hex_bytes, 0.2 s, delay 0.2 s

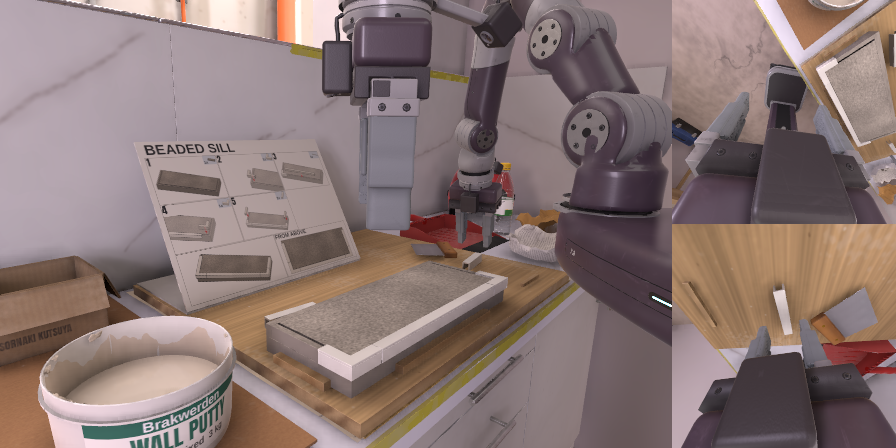R 301 229 915, 13 97 21, -83 -1 56, 43. L 36 55 340, 0 100 0, 0 0 100, 94. Base. Camera 312, 0 22 98, 100 -1 0

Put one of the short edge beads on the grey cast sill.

8048037F880D80C7FD89D800800800800800800000800800800
